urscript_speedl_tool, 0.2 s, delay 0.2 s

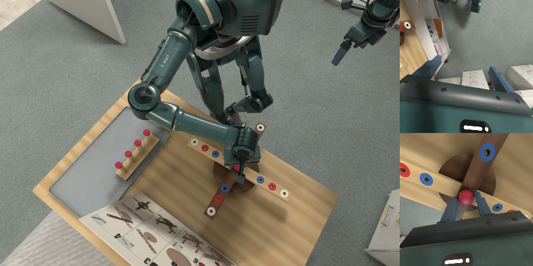R 117 877 267, 1 100 0, -100 1 -9, 41. L 459 654 562, 0 100 0, 83 0 56, 110. Base. Camera 965, -2 91 40, 100 2 0

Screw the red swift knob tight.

speedl(in_tool([0.003, 0.001, 0.000, 0.01, -0.03, -2.00]), a=5) # right
rq_move(161) # right
speedl(in_tool([0.000, 0.000, 0.000, 0.00, 0.00, 0.00]), a=5) # left
rq_move(0) # left
set_base([0.000, 0.000, 0.00])
